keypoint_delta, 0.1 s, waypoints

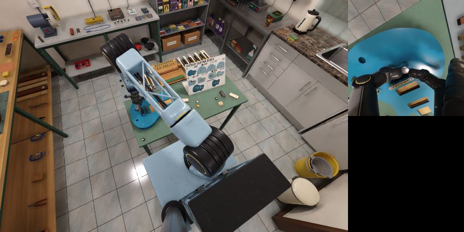R -303 1040 690, 0 100 3, 9 -3 100, 13, tips 0 -21 158, 30 114 166, 0 16 160, -30 116 164. Camera 1118, 0 87 49, 100 0 0

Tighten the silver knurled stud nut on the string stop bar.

R496500500500501515509501486t500502500i500502499m500497499r500500500
